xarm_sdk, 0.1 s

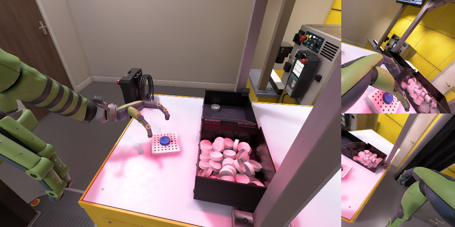R 568 -74 278, 0 0 -100, 100 0 0, 118, tips 15 -28 141, 23 110 144, 6 110 144. L 657 262 101, 89 -33 -31, -38 -91 -13, 82, tips 15 8 144, 23 -88 144, 6 -88 144. Camera 803 -155 468, -19 78 -59, 98 21 -4
right.set_servo_cartesian([567.6, -73.7, 278.0, -179.8, 0.0, 90.1])
right.set_gripper_position(850)
right.move_thumb(15.1, -27.7, 140.8)
right.move_index(23.2, 110.2, 143.8)
right.move_middle(6.2, 110.4, 143.8)
left.set_servo_cartesian([656.8, 262.1, 100.9, -157.1, -70.3, -44.4])
left.set_gripper_position(587)
left.move_thumb(15.1, 8.3, 143.5)
left.move_index(23.3, -88.1, 143.9)
left.move_middle(6.1, -88.3, 143.8)

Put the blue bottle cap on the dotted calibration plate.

right.set_servo_cartesian([567.7, -73.7, 278.1, -179.9, 0.0, 90.1])
left.set_servo_cartesian([629.9, 262.1, 144.8, -157.1, -70.3, -44.3])
left.set_gripper_position(579)
left.move_thumb(15.2, 7.6, 143.7)
left.move_index(23.2, -88.2, 143.8)
left.move_middle(6.1, -88.5, 143.8)
